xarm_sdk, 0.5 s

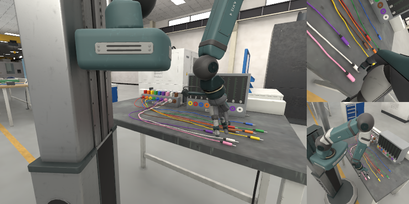R 349 94 56, 9 -34 -94, 66 73 -21, 51, tips 15 1 125, 15 92 125, 7 43 74. Base. Camera 129 -393 260, -5 98 -20, 100 5 0
arm.set_servo_cartesian([349.0, 94.5, 56.0, -167.6, 16.7, 141.6])
arm.set_gripper_position(455)
arm.move_thumb(15.0, 1.3, 124.5)
arm.move_index(15.1, 92.2, 125.4)
arm.move_middle(6.5, 43.1, 73.9)
base.move(0.0, 0.0, 0.0)

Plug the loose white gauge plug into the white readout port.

arm.set_servo_cartesian([354.8, 99.5, 21.7, -167.6, 17.8, 144.0])
arm.move_thumb(15.7, 1.6, 124.4)
arm.move_index(14.9, 91.8, 125.3)
arm.move_middle(6.5, 43.1, 74.1)
